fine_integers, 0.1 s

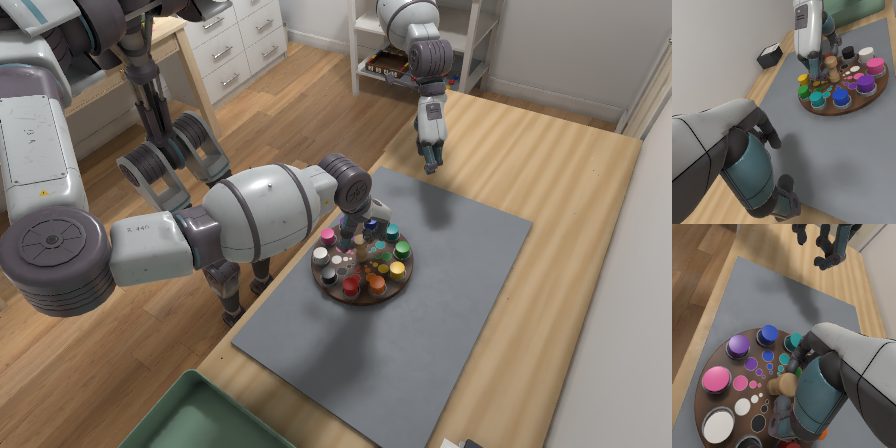R 596 -8 79, -9 -29 -95, 35 89 -31, 22, tips 24 29 133, 25 87 135, 9 55 92. L 614 285 118, 0 0 -100, -65 76 0, 28, tips 24 -25 133, 25 -91 135, 9 -55 92. Base. Camera 930 -486 846, -42 50 -76, 82 56 -8
59585,-765,7913,-5636,-30123,4768,2178,2401,2876,13300,2550,8736,13493,869,5452,9246,61358,28500,11750,10799,-29500,51,2777,2398,-2480,13322,2457,-9131,13495,892,-5463,9230,0,0,0

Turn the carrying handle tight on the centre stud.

59782,-565,7912,512,-31173,4849,2187,2403,2834,13302,2552,8733,13487,870,5462,9284,61346,28481,11754,10773,-29525,27,2838,2373,-2443,13285,2446,-9119,13496,894,-5466,9242,-2,2,-4
